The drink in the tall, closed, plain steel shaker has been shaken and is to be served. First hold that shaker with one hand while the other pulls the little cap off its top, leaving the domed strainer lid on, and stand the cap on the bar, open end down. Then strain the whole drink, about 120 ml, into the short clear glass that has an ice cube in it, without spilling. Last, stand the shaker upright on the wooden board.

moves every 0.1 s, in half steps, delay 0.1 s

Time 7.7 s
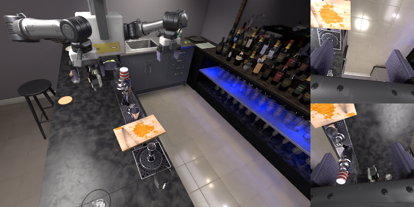C543 R432582381500600500409500459094e358548413 L519582434500600500591500541094e539549512

hold
R500494500 L500494500
R500480500e500482500 L500480500e500482500
R500464500e500464500 L500464500e500464500
R500456500e500456500 L500458498e500456500
R500464500e500460500 L500464500e500460500
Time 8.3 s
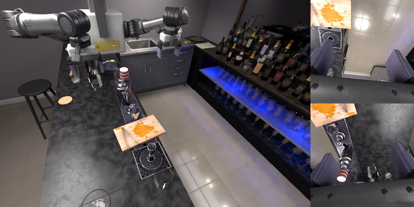C543 R432577381500600500409500459094e358544413 L520576434500600500591500541094e539545512

R500476500e500472500 L500476500e502472500
hold
hold
hold
hold
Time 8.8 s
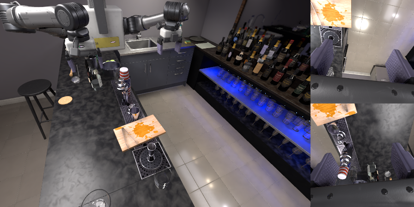C543 R432573381500600500409500459094e358538413 L520573434500600500591500541094e539539512

hold
L498500500
L496504499502500502500
L492512498501500504500
L484522497503498507500
L478530497506496511500e503526486
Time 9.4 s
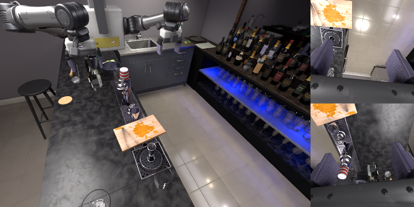C543 R432572381500600500409500459094e358538413 L519574434498600500591501541094e539540512

L470538496507496516500e504538482
L466548497508496518500e505544485
L460554497510494521500e503548478
L453558498513492523500e502554480
L449562501515490526500e502560482
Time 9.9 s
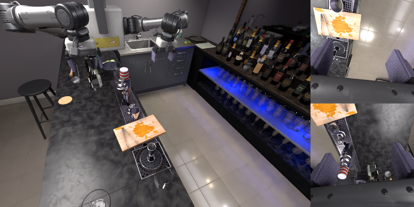C543 R432572381500600500409500459094e358538413 L510585433484598507589511545094e540550508

L445566507516490528500e503570486
L443568510520488531500e500578484
L438568511521486533500e499582487
L437566515523486534500e495586493
L440560520525486534500e493590496
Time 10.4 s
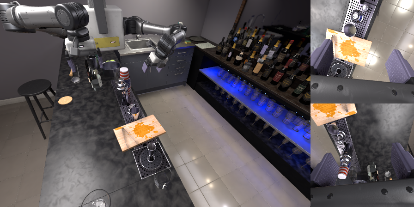C543 R432573381500600500409500459094e358539413 L495603435457588520578525557094e540569503

L442558522527484535500e491592504
L445556525529482535500e490590510
L447552525530482533500e486590515
L451546526530484533500e484588519
L455542527532484534500e483584523
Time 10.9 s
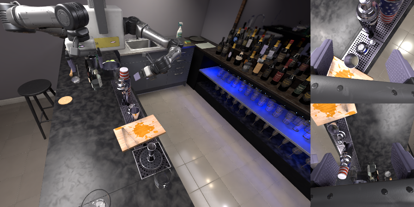C543 R432572381500600500409500459094e358538413 L481617440431566530560530574094e538593504

L463538529532484532500e481580529
L467534528530484529500e479576532
L472530527531486527500e478570534
L478526526529488525500e478564534
L483522523526488522500e480556535
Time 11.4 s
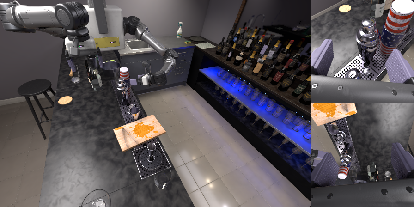C543 R432572381500600500409500459094e358538413 L470627447411533532540521589094e532614512

L485520521524490520500e481548533
L488518518523490517500e483542531
L493514515519492514500e486534528
L495512513515494514500e487526524
L496508509510496510500e490520518
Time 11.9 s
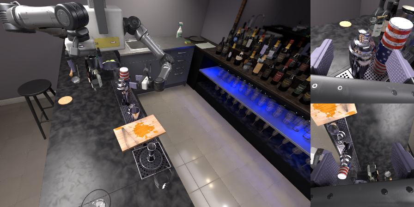C543 R432572381500600500409500459094e358538413 L466633453404507527528505596094e527627521

L498506508507496506500e493512513
L499504504
L500500500502500500500
L500500500
hold
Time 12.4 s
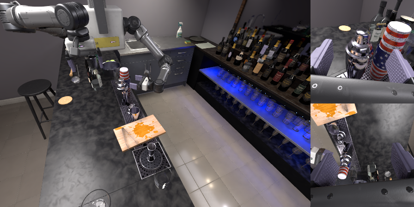C543 R432572381500600500409500459094e358538413 L466634455403500525525500597094e526630524

hold
R500500500500500500470 L498510500
L494522501500502500500
L489538502500506500500
L485554501500508500500
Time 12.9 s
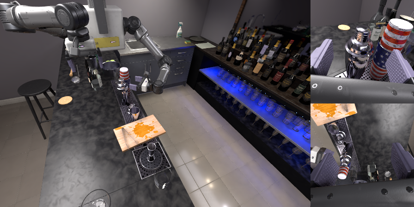C543 R432572381500600500409500459094e358538413 L465637455403500526526500597094e525630523

L481570502500510500500
L477578503500512500500
L474574507500512500500
L470566508500510500500
L460552514500506500500
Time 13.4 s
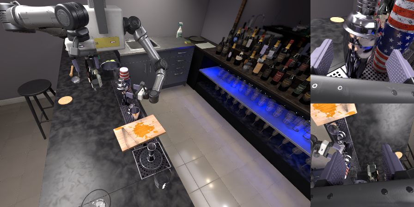C543 R432572381500600500409500459064e358538413 L459656456407500536536500593094e517636518

L449534518498504500500
L444516523
L444506523
L453502520
L466500515
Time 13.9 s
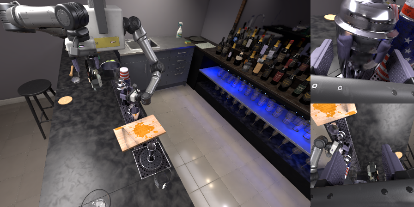C543 R432572381500600500409500459064e358538413 L447663461408500538538501592094e510642519

L480498508
L489498504
L494500501
hold
L500500500
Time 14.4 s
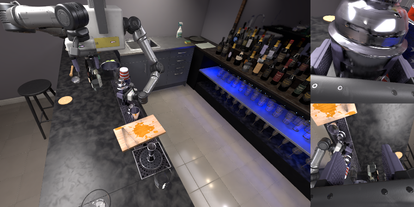C543 R432572381500600500409500459064e358538413 L441663463408500538538501592094e509643521

L502500500502500500460
L500500500502500500460
L500500500500500500460
L500500500500500500460
L500500500500500500460
L500500500500500500490
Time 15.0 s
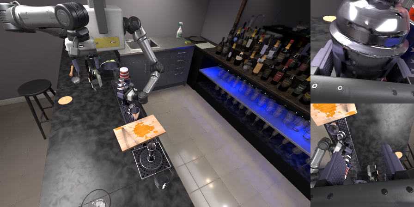C543 R432572381500600500409500459064e358538413 L441663463408500538538500592083e509643521

R502500502 L500500500500500500490
R504502509500498500500 L500494500500500500490
R512504519500494500500 L500486500
R521508535500488500500 L502468498498498500500
R532512552500482500500 L505452497498494500500
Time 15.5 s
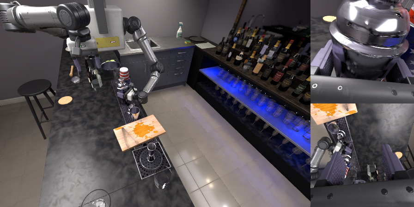C543 R434573383500600500409500458064e359538413 L441662463408500538538500592083e509643521

R539514566500478500500 L510432494500488500500e533482515
R545516575500476500500 L512418492502482502500e538478521
R546516578500474500500 L519412488500478502500
R547518578500472500500 L524414485500474500500
R546518578500474500500 L531428480500472500500
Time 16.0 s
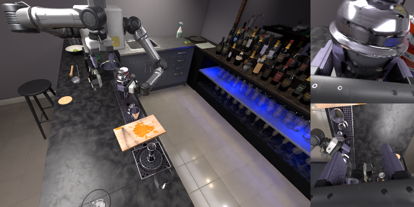C543 R443576399500600500418500442064e364539414 L443646462404500528528500596083e518638525

R547518578502474500500 L540444476500470502500
R547518578502474500500 L549460474500468502500
R545518577500474498500e545498512 L553470471500466500500
R547516578500474498500 L558474470500466500500
R545516577500474500500 L558476468502466500500
